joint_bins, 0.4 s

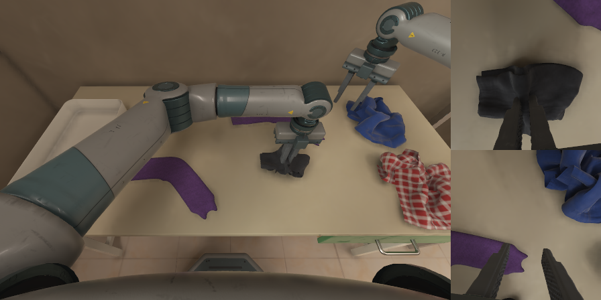R joints 86 53 -86 83 -92 90 -109, 665 -429 947, 0 0 -100, -67 -75 0, 50. L joints 73 -10 -88 83 -107 92 -88, 490 -211 847, 0 0 -100, 0 -100 0, 11. Torso joints 708. Base. Head 0 55. Camera 128 -3 1422, 57 0 -82, 0 -100 0

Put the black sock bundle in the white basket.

128 128 128 128 128 128 128 100 139 130 138 137 139 139 142 11 128 128 128 128 128 128
